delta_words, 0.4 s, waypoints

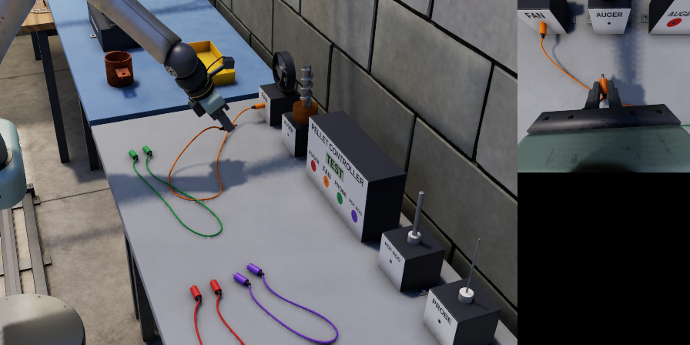R -73 821 1437, 44 87 23, 45 1 -89, 14. Base. Camera 925, 0 56 83, 100 -1 0

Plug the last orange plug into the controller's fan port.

R right 24 near 22 cw 6 close 14
